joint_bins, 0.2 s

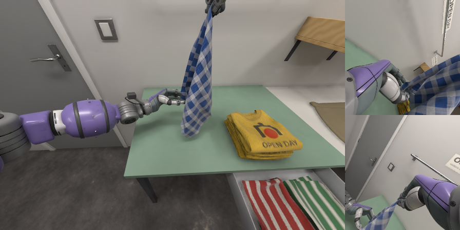R joints 125 39 -43 105 76 -88 29, 532 -92 1238, 29 19 -94, 79 51 34, 0, tips 16 46 123, 21 54 127, 4 45 124, -12 47 122. L joints 103 41 -97 93 50 20 114, 565 -43 965, -18 -98 0, -98 18 0, 27, tips 15 -26 124, 21 -67 126, 4 -68 125, -13 -69 121. Torso joints 367. Base. Head 0 45. Camera 186 0 1248, 71 0 -71, 0 -100 0

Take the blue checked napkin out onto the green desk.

128 128 128 128 128 128 128 0 128 128 128 128 128 128 128 128 128 128 128 128 128 128 128 128 128 128 128 53 128 125 128 128 132 128 128 131 128 128 131 128 128 128 128 128 128 128
